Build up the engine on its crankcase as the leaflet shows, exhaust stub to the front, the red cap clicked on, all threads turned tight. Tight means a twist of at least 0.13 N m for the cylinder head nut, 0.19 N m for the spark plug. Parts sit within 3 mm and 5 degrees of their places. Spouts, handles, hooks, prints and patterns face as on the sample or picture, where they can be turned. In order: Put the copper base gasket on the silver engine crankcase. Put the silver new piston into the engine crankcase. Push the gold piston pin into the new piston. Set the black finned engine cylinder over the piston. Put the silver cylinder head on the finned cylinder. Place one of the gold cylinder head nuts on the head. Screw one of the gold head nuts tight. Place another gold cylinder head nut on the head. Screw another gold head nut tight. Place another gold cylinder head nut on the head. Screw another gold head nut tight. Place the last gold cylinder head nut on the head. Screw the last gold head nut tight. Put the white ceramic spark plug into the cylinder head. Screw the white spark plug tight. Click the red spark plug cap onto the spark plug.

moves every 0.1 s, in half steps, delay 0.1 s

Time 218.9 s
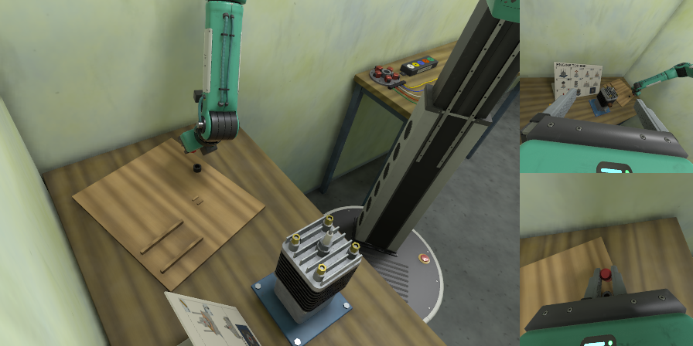C547 R469670436461579548578499563019e494548457 L631558298406534509499471596110e744583349

R566438433495476490500
R567442431493470489500
R567446429494464487500
R568448427492460486500
R569448425492456488500
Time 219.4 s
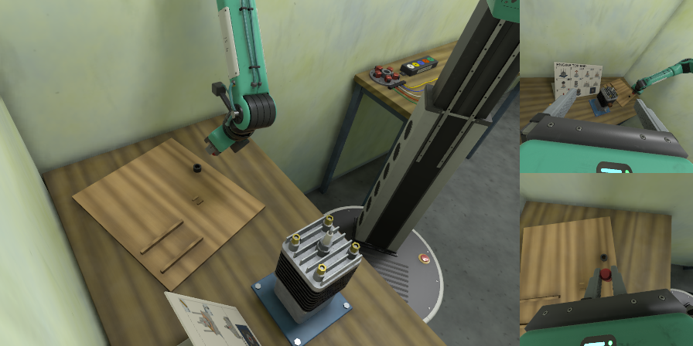C547 R486655418459585534558495582019e491539458 L631558298406534509499471596110e744583349

R568448423491450490500
R569450424492444493500
R570452422491442496500
R570452422490442498500
R568452421491440501500e500508478
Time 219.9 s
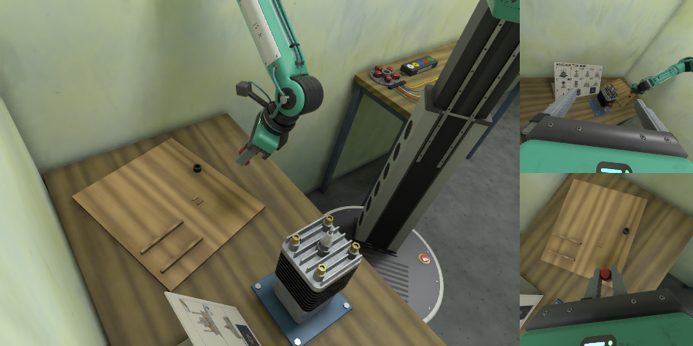C547 R504642397455589506513500599019e490537457 L631558298406534509499471596110e744583349

R569452419492442505500
R569452419492444510500
R569452419493448512500
R568452421493454512500
R568454421495460513500
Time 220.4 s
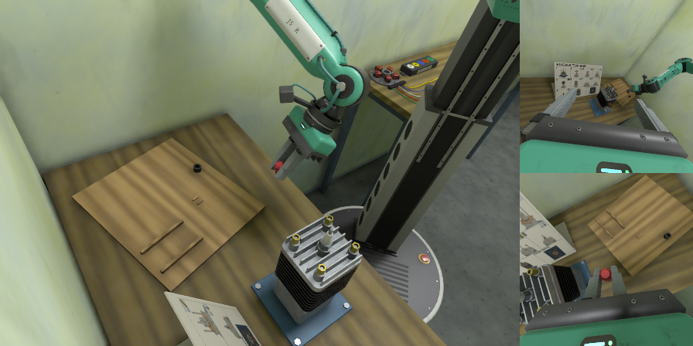C547 R522630375453585477462504593019e491542450 L631558298406534509499471596110e744583349

R567454418495464513500
R565456418495470513500
R563458419496476511500
R554466426496480509500
R542474435497484507500
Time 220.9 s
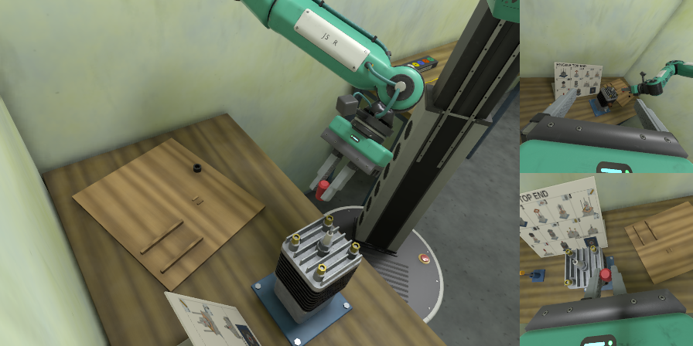C547 R540618352453578460437501577019e496555431 L631558298406534509499471596110e744583349

R527482450498490506500
R520488465499494504500e511506459
R513490477499496502500e506502472
R508494484
R505496491499498502500
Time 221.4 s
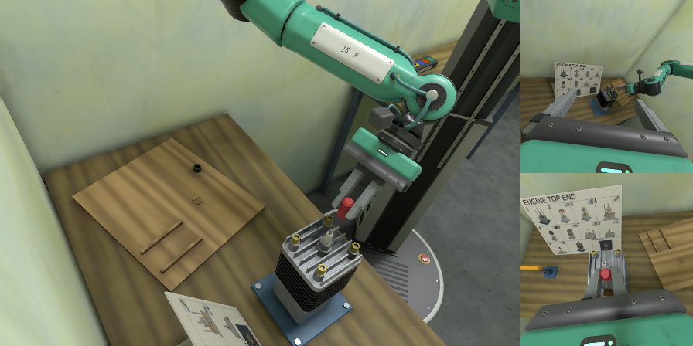C547 R545615342453577457432500573019e499558423 L631558298406534509499471596110e744583349

R504496495
hold
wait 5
R500498504
hold
hold
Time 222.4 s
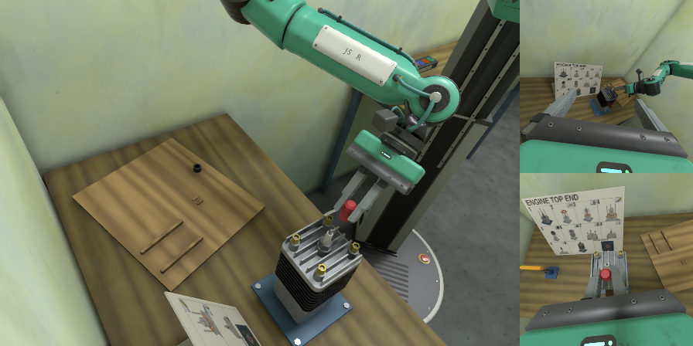C547 R545615341452576456432499573019e499558422 L631558298406534509499471596110e744583349

hold
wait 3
R489500489
R476502478
R473502475
R475504480499500497500
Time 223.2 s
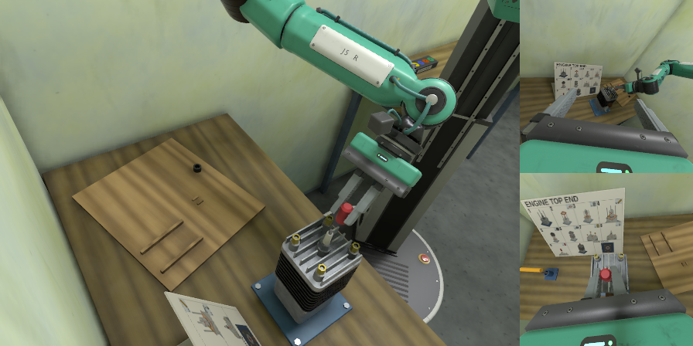C547 R542615338452576456432499573019e499557422 L631558298406534509499471596110e744583349

R485508488
R494512498
R501512503
R503512503
R501512503
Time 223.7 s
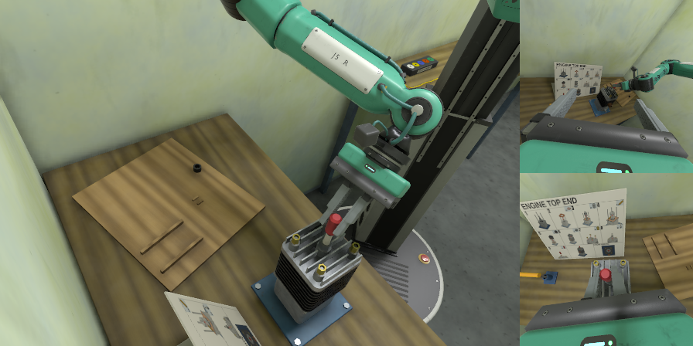C547 R539618336453577456432500573019e499557422 L631558298406534509499471596110e744583349

R501512503
hold
R503504503
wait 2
R501500503
R501496503
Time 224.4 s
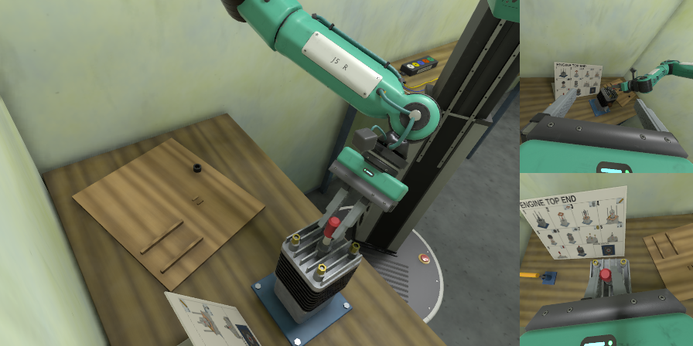C547 R539620336453576455432500573019e499558422 L631558298406534509499471596110e744583349

hold
hold
R503500503
R503504503
R501504503
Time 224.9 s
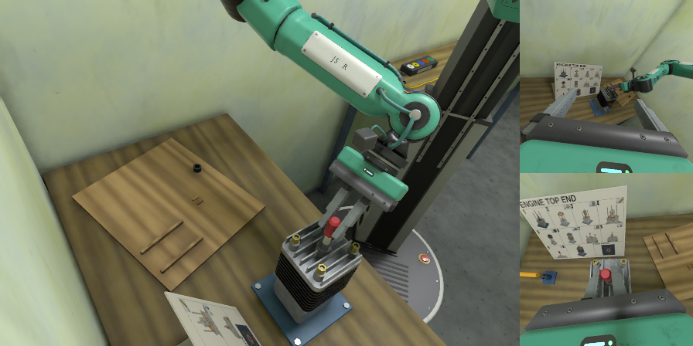C547 R539619336453577456432500573019e499558422 L631558298406534509499471596110e744583349

hold
hold
hold
R501508503
R501516503
R502518501
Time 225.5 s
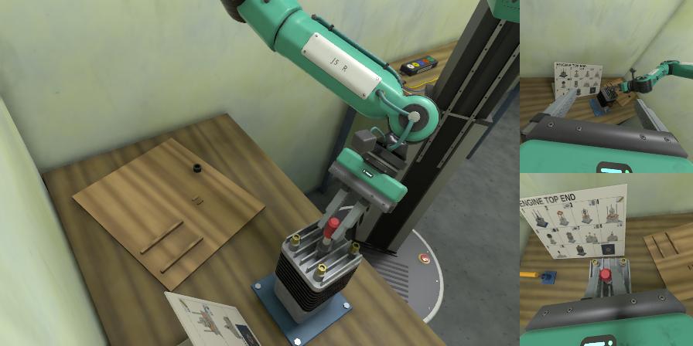C547 R539621336453577456432500573019e500559423 L631558298406534509499471596110e744583349

R502516501
R501514503
R501518503
R501520503
hold
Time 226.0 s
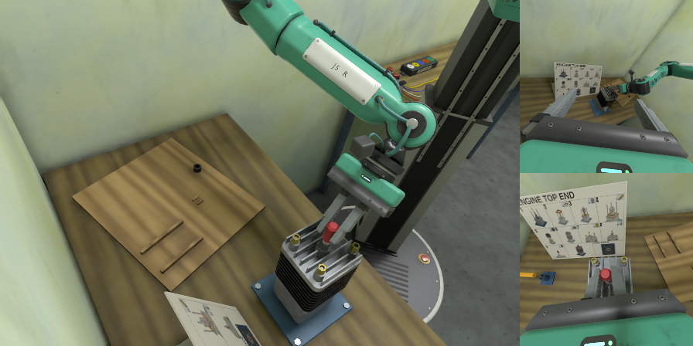C547 R540623336452575455432501573019e500560422 L632558299406534509499471596110e744583349

hold
hold
R501510503
R501502503
R501498503
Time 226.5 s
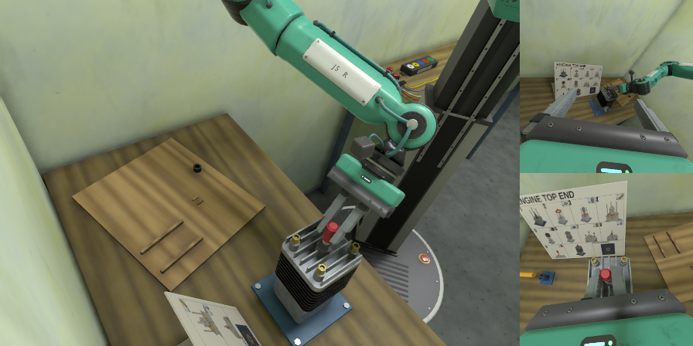C547 R540623336452576455432500573019e500560422 L631558298406534509499471596110e743583349

R501496503
hold
hold
hold
hold
R502496501500500500522
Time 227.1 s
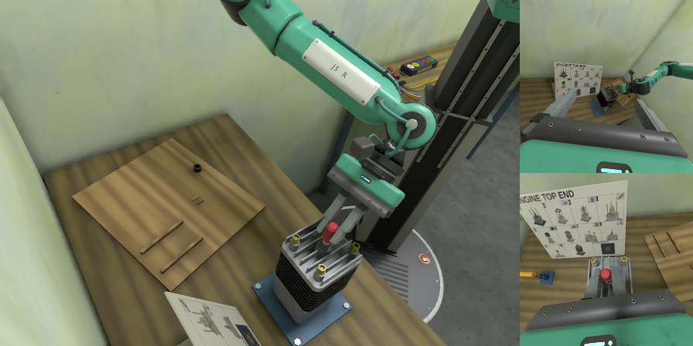C547 R540623336453576456432500573019e500559422 L631558298406534509499471596110e744583349

R500498500
hold
hold
hold
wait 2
R511484511
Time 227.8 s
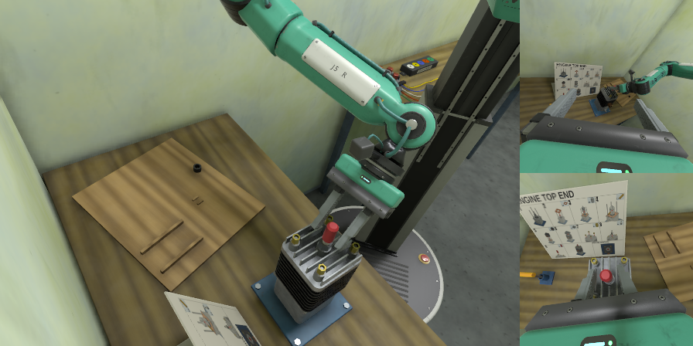C547 R539623336453576456432500573041e500559422 L631558298406534509499471596110e744583349

R520468520
R526456527
R530452528500500500515
R530450528
R526450527500500500523
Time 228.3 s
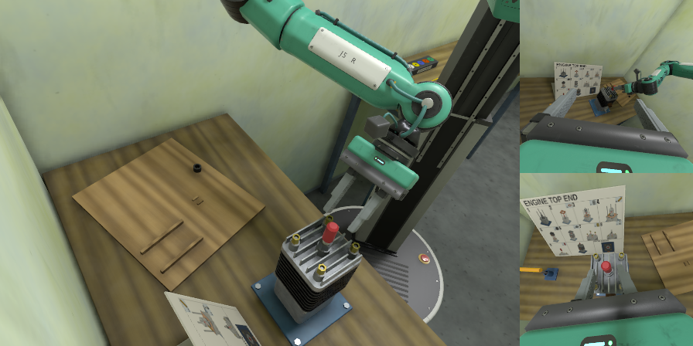C547 R545614341453576456431500573055e499558423 L631558298406534509499471596110e744583349

R524450526
R524450526500500500510
R523454524
R521462519
R513478511
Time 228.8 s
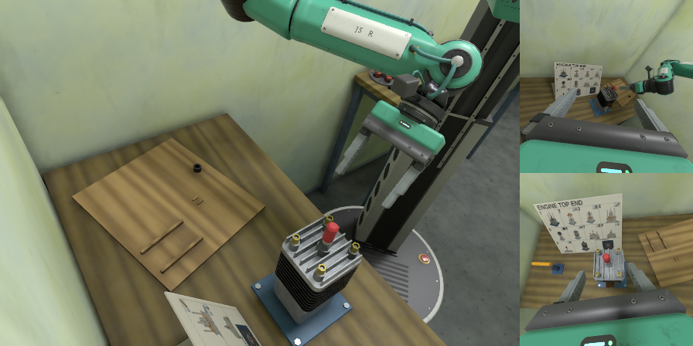C547 R551603347453576455431501573080e499557422 L631558298406534509499471596110e744583349

hold
hold
hold
hold
R501498503
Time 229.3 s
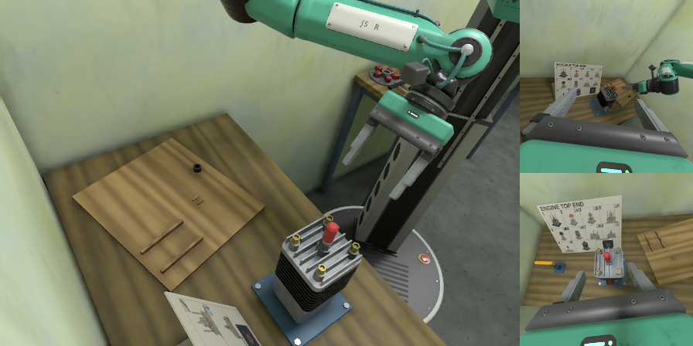C547 R552600348453576455431500573080e499557421 L631558298406534509499471596110e744583349

hold
hold
hold
hold
hold
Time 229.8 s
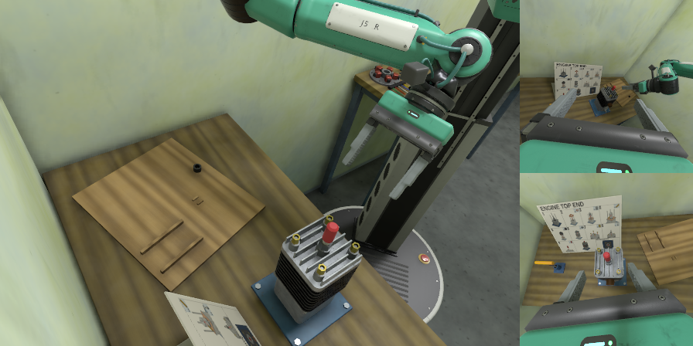C547 R552600348453576455431500573080e499557421 L631558298406534509499471596110e744583349

done
